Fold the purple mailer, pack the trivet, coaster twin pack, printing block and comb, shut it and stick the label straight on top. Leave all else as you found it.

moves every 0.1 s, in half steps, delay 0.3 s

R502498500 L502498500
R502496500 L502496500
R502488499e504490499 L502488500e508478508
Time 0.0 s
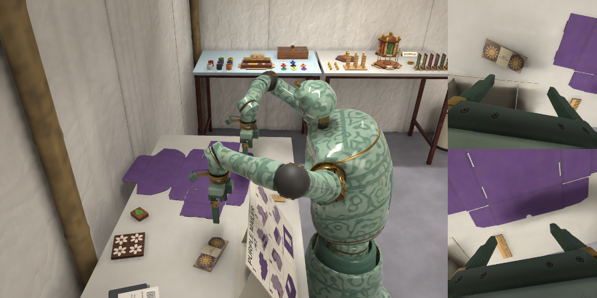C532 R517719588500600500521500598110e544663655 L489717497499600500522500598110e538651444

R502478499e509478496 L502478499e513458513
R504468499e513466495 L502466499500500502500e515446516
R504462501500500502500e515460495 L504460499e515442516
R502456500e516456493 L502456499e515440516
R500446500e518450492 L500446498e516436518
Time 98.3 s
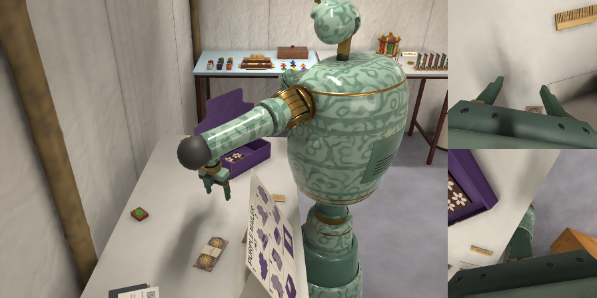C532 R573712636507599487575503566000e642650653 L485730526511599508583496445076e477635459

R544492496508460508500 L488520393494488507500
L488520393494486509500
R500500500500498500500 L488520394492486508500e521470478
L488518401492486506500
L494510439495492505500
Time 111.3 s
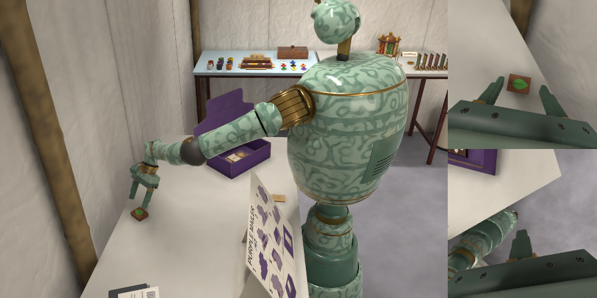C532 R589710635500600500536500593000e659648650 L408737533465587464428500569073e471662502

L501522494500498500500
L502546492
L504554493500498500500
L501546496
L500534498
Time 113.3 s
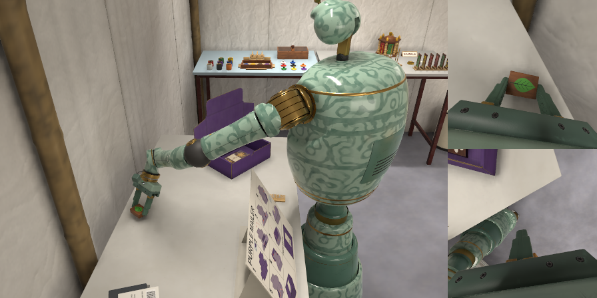C532 R589710635500600500535500593000e659648650 L408741531466587464427500568057e472664504

hold
hold
L534492530500526500500
L570484561498554500500e496486456
L588480574498566500500
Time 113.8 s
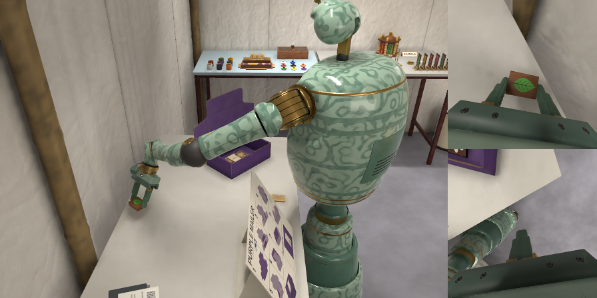C532 R589710635500600500536500593000e659648650 L409737532466587464428500569057e471662501

L586480571499564498500
L586482573499564496500
L585480575499566496500
L583480575500566498500
L585478575500566498500
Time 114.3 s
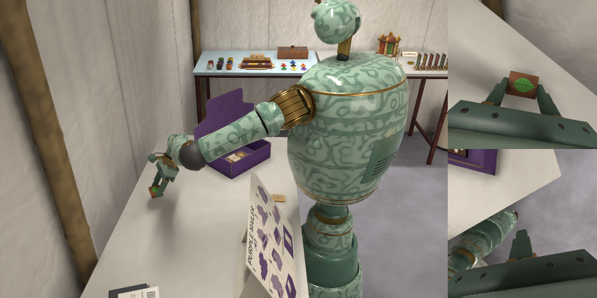C532 R589710635500600500536500593000e659648650 L430732552452587488478502598057e471660492

L586478573501564496500e497496505
L584478573503562497500e496494509
L584480573504564499500
L584480573504564499500
L584480573502564499500
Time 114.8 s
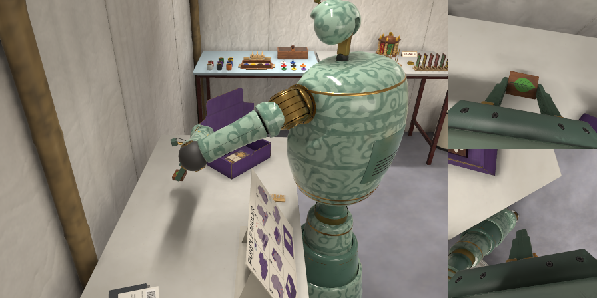C532 R589710635500600500535500593000e659648650 L452726572454587517536501593057e470659492

L583480575502568499500
L583484575504570499500
L581488574504570499500
L583488575504570499500e499498547
L583490575504572501500
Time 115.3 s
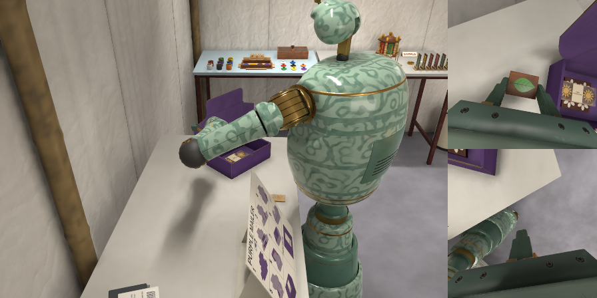C532 R589710635500600500536500593000e659648650 L473722592474587542583498555057e470661498

L581492576504572501500
L579496576501570502500
L580498578501568502500
L580500578501566502500
L578500580500564502500
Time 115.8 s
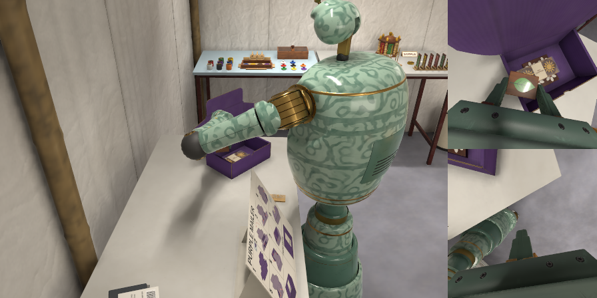C532 R589710635500600500536500593000e659648650 L492720610501586551600499500057e471661513

L578502580500562502500
L576504579499560504500
L571510576501556504500
L558530561501544502500
L540556542500530502500
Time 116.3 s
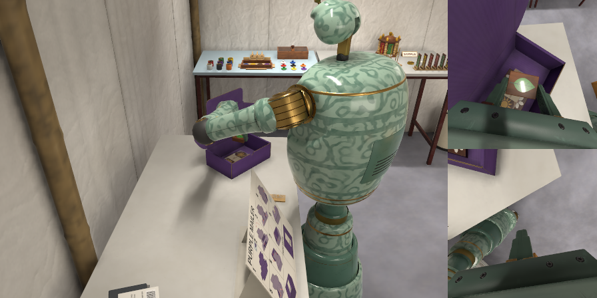C532 R589710635500600500536500593000e659648650 L513721632528586542584499445057e481661539

L518574521501514502500
L505584505
L497586497
L495576497
L497558497
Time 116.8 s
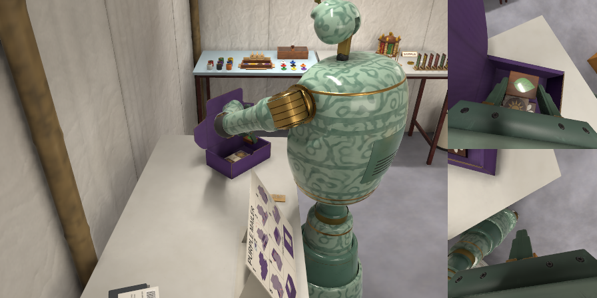C532 R589710635500600500535500593000e659648650 L523738642537586534568500427057e498668554

L499538498
L498518500
hold
hold
hold
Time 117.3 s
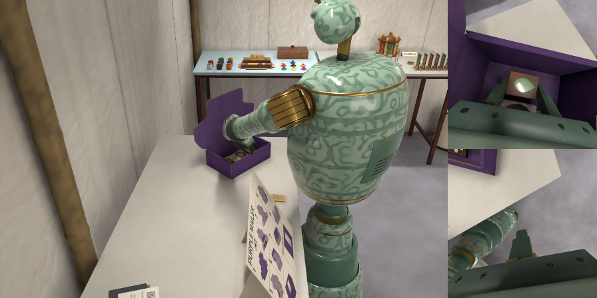C532 R589710635500600500535500593000e659648650 L522749642537586534568500427057e507673556

hold
hold
L499500498
hold
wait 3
L500498498500500500515
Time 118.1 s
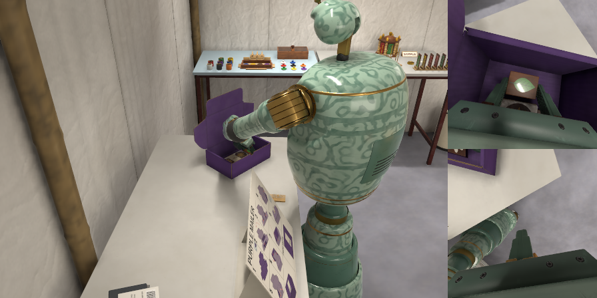C532 R589710635500600500536500593000e659648650 L522749641537586534568500427057e507673556

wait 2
L500500500
L500496500
L500476500
L500450500
L500420498e444468485
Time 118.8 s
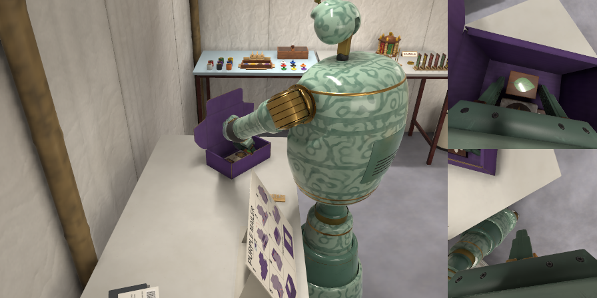C532 R589710635500600500536500593000e659648650 L522749641537587534568500427072e507673556

L502402492498502500500
L506404473495510503500
L512422449492518508497
L517448420489528514500
L520472396486534515493
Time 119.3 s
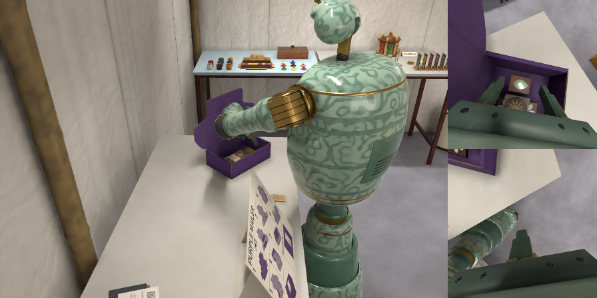C532 R589710635500600500536500593000e659648650 L523727638536588532565501424070e493665552

L521488384486538517500
L523496382488536518493
L525506383490534516500e466484461
L523512384492532515496
L520520386493532513500
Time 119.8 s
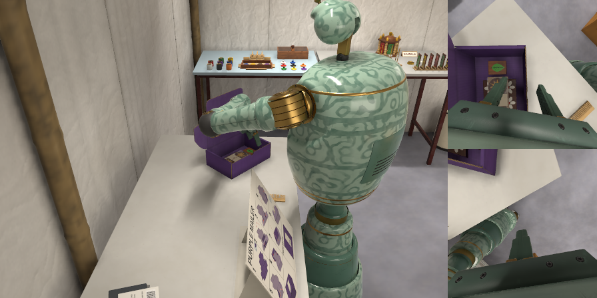C532 R589710635500600500535500593000e659648650 L528721611528595513540501409055e481658541

L520528388495532513500
L519534390494532515500
L519536390496532518500
L519536390496532518500
L519536390498530518500
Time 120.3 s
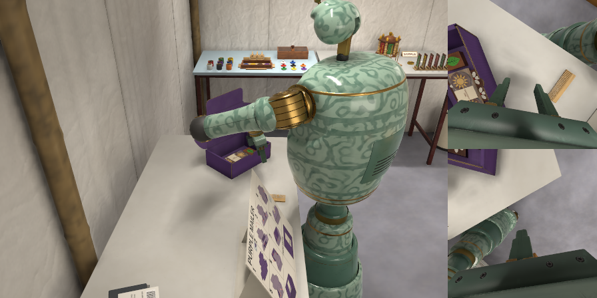C532 R589710635500600500536500593000e659648650 L533727585518598504516501401051e475658531

L519538391500530518500
L519534402500528516500
L512520437500516510500
hold
hold
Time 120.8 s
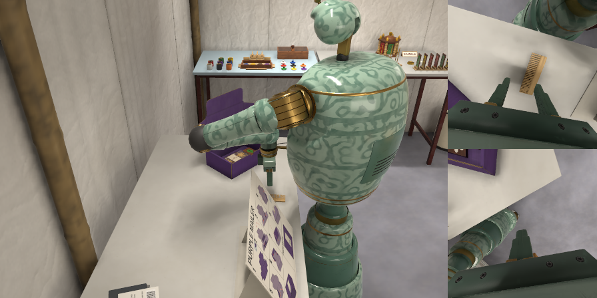C532 R589710635500600500536500593000e659648650 L538737558502600501488501401051e476665523

hold
L500500500
hold
hold
hold
hold
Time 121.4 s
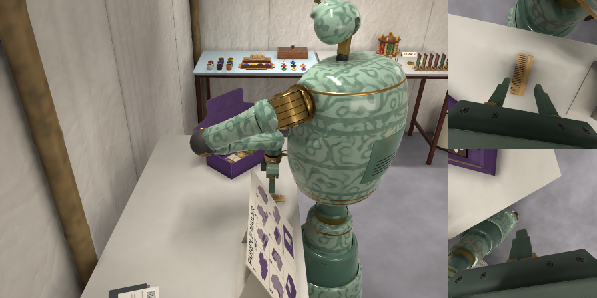C532 R589710635500600500536500593000e659648650 L539738555500600500487500401051e476666523

L500500500
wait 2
L498528501
L496556501
L498562500
L498550500
L500534500
L500520500
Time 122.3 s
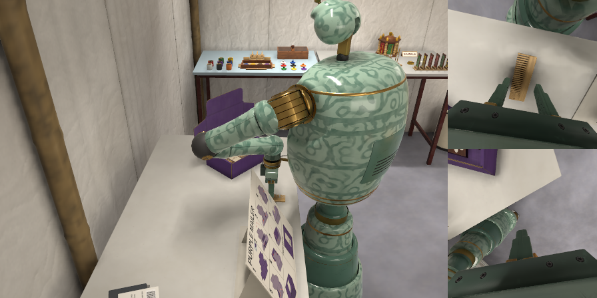C532 R589710635500600500536500593000e659648650 L538748555500600500487500401051e478670521

L500510500
hold
L502502500500500500495
hold
L500502498500500500495
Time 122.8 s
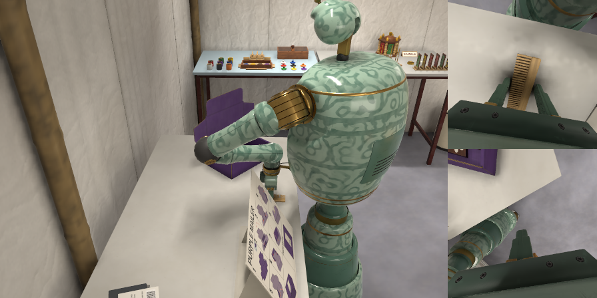C532 R589710635500600500535500593000e659648650 L538752555500600500487500401051e480672520

L500502498
L500502498500500500495
hold
L500498498500500500495
L500482498
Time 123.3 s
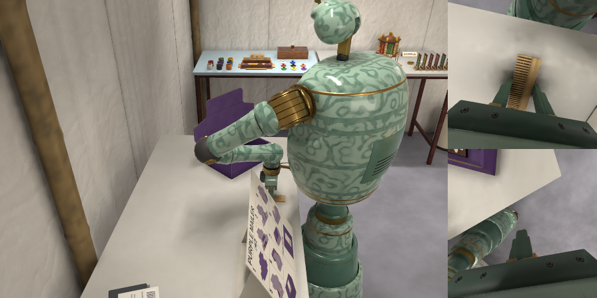C532 R589710635500600500536500593000e659648650 L538752556500600500487500401041e480672521

L500462500
L500438500
L500428500
L500452500
L500482500
hold
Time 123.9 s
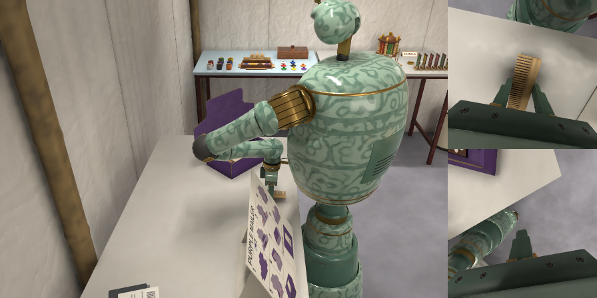C532 R589710635500600500535500593000e659648650 L538741555500600501487501401041e477667522

L500498498
hold
L497496505500496500500
L483482539500486500500
L466466576502474499500
L457458595502468500500
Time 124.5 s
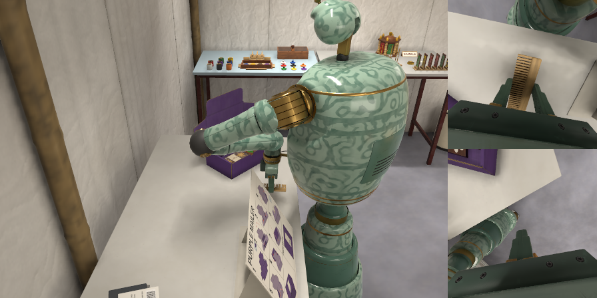C532 R589710635500600500536500593000e659648650 L538738556500600500489500401041e476666522

L456458594500466500500
L457458595498466501500
L457458599498468501500
L457466599497470503500
L454474600497470503500
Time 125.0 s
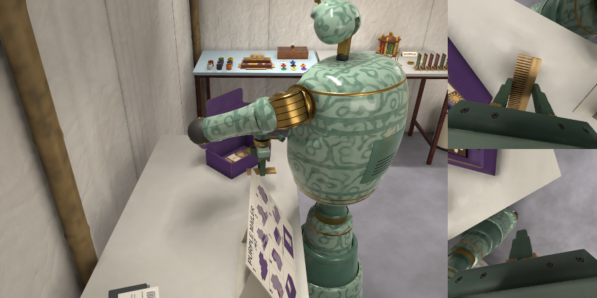C532 R589710635500600500536500593000e659648650 L527728578500600500515500401041e475656531

L452484600500470502500
L449490603504468501500
L448498601506462501500
L448506599506458501500
L453524588504460501500
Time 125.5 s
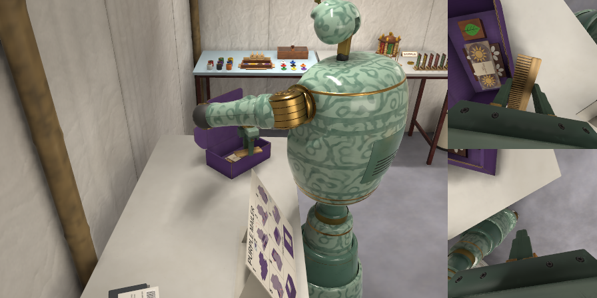C532 R589710635500600500536500593000e659648650 L515722604500600498542498409041e480650545

L464544568504468501500
L478566540503480503500
L491580512
L498578500
L501562496
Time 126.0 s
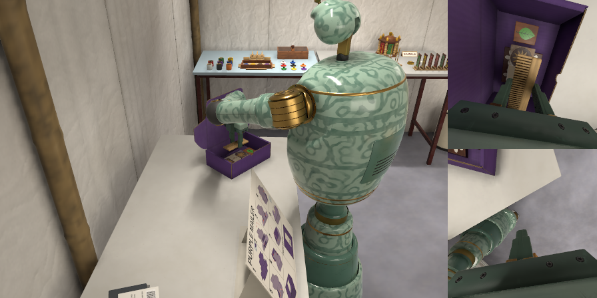C532 R589710635500600500535500593000e659648650 L504733624500600500568499427041e491655556

L500542498
L500526498
L500512498
hold
hold
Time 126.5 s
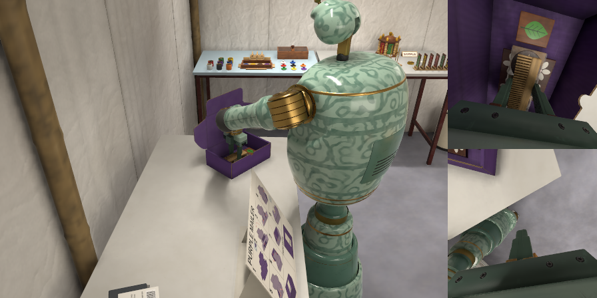C532 R589710635500600500535500593000e659648650 L504745624500600500568500427041e498663557

R454514502493512503500
R410528506487526505500 L500502498500500500510
R388532507484530509500 L498502500500500500508
R388532507485530511500 L498498500
R390532507487532511500 L500484498500500500500
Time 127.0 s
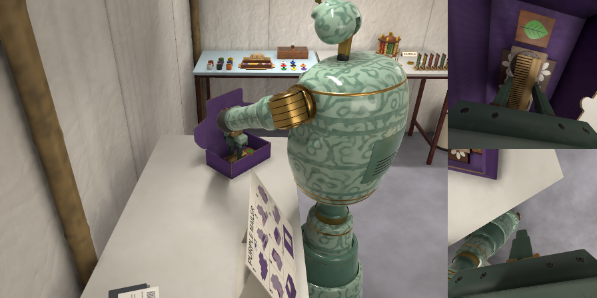C532 R580713636498600495544505590000e651652651 L504745624500600500568500427043e498663557

R390532507487532511500 L500462500
R388532507487532513500 L500434500
R396530507489530514500 L501414496
R434518503494520509500 L505402489502500500500
R475504500 L507400477504500499500e445442473
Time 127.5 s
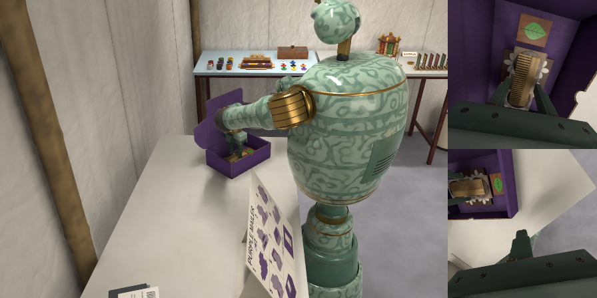C532 R551722638487598484566521573000e630661649 L504738624500600500568500427049e494660556

L512400466508500494500
L514402458511500488495
L515404452512500482500
L516406450509500478500
L514404456506500483500
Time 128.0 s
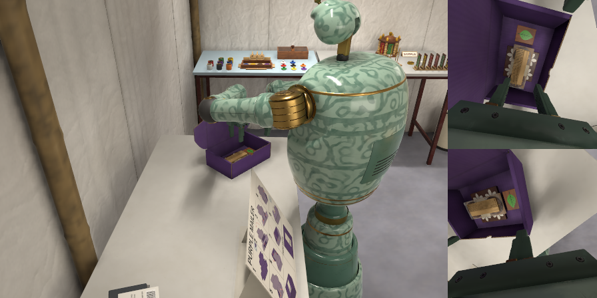C532 R542724638481597482571526566000e624663648 L506709617504600509568503427044e480646547

L506406466504500491500
R502500500 L481412495503500495500
L455422526503500497497
L438430547503500497500
L432440554503500497500
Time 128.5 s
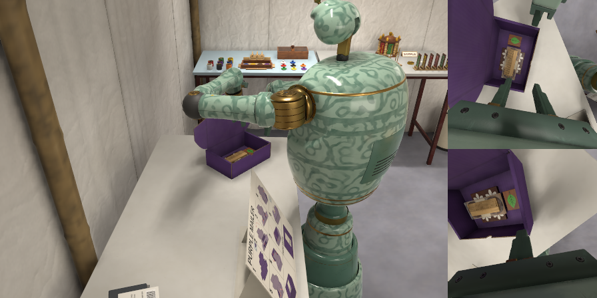C532 R542724638481597483571526566000e624663648 L505686610514598515568501427044e471635535

L429446558503500497500
L429448558
L429448559502500499500
L435454557504500499500
L459470536
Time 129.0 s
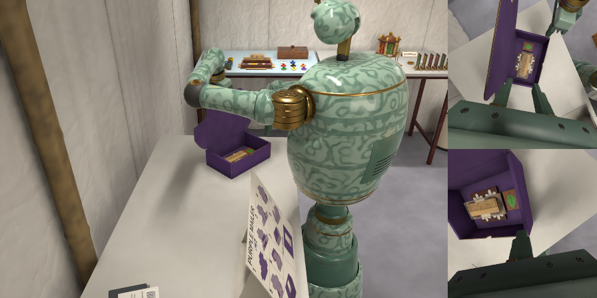C532 R542724638481597483571525566000e624663648 L487671624518597516568499427041e474628542

hold
hold
hold
L500500500
hold
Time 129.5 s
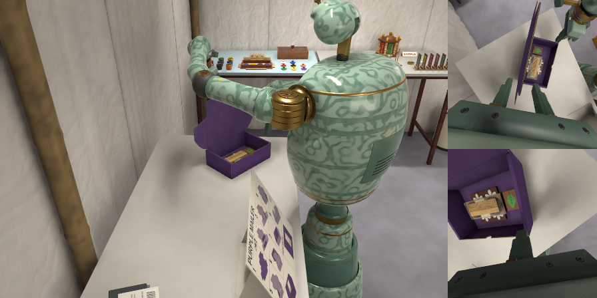C532 R542724638481597483571525566000e624663648 L480666630519597518568500427041e479625550

R500502500 L500502500
R500516502 L504516501
R498532501 L509534504
R498536501 L513544507502500500500
R500528502 L511542507
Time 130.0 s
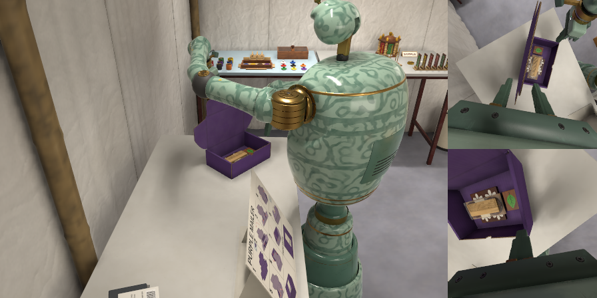C532 R542726638481597483571525566000e624664647 L480667630519597518568500427041e479625550

R500520500 L509534504501500502500
R500514498500500502500 L508526502501500502460
R502510500 L504514501
hold
hold
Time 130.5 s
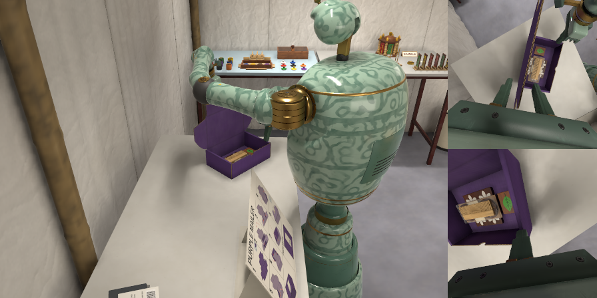C532 R542732639481597482570526566000e623667645 L483677632517597519568502427036e479631550

L500502500503500503500
L505504495519500517500
L511506488536500531500
L514510485546500541500
L513514487548502542500
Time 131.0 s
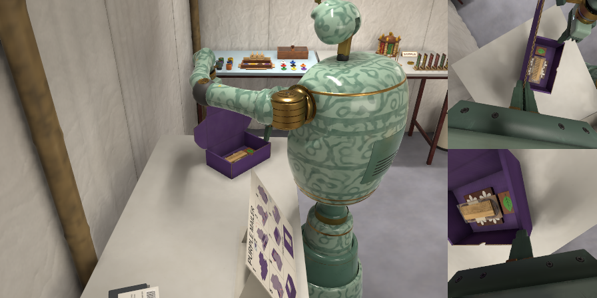C532 R542732639480596482570527566000e623667645 L483678632513596524568509427002e477632547

L513518489548502542500
L513520489548502542500
L512524491546502541500
L512526494546504541500
L509526496546504541500e511570470
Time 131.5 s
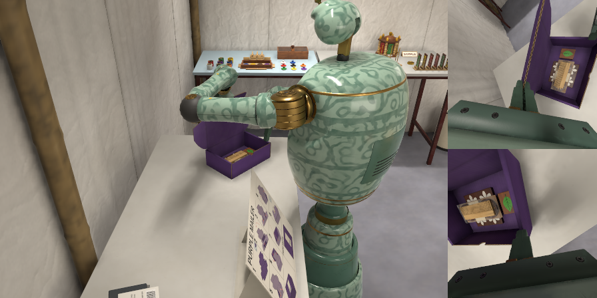C532 R542732639480596482570527566000e623667645 L487681628473571565551567447002e469641529

L507528497544502541500e518570475
L504528499544502541500e525570481
L501530502546500541500e529568488
L499530504546498541500e533562499
L497530505544498541500
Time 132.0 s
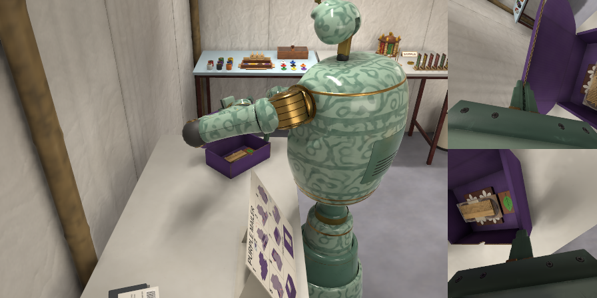C532 R542732639480596482570527566000e623667645 L488687626455522586516597483002e472660520

L494528509544498541500
L491528510544496541500
L489526510542496539500e556548542
L491520510535496533500
L498504501505496505500
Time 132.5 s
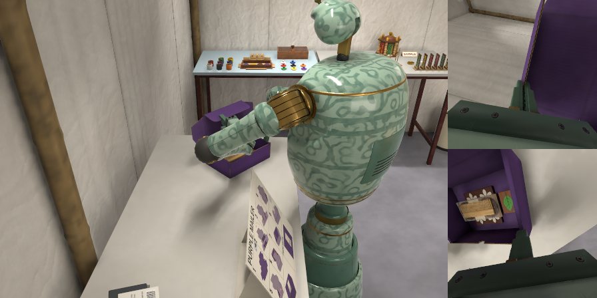C532 R542732639480596482570527566000e623667645 L487693628457472586481596522002e483675523

L504486491471496475500
L510474484454496459500
L510472484453498456500e451454462
L507472487453498456500e456448477
L507472489453500456517e463448489
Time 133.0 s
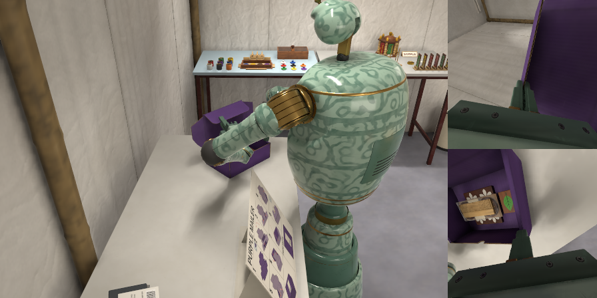C532 R542732639480596482570527566000e623667645 L488693627455477586484597517002e482675522

L511472480460500462500e470454489
L518468467468500468532
L529462447478502479500
L536460432485502486508
L526472449
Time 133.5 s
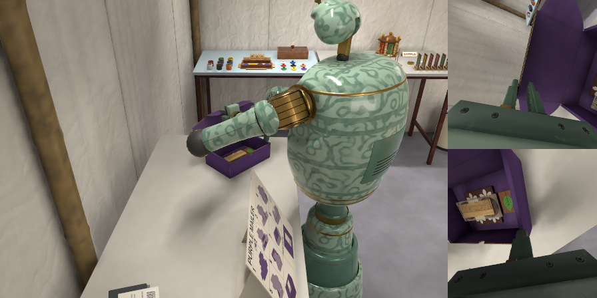C532 R542732639480596482570527566000e623667645 L491684621456531584523594477036e473662518

hold
hold
hold
hold
R502482500 L481496495486502489500
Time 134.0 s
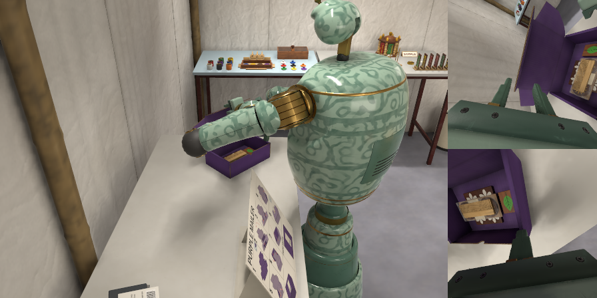C532 R542732639480596482570527566000e623667645 L496680613458537583526592472044e471660513

R501454506502498500500 L461490493475504476496
R496434534508480508500 L451488491472506471500
R499434557515458516513 L451492491472506471500
R500436572520444521500 L450498495471504473500
R497442573520440521514 L449506498471504473500
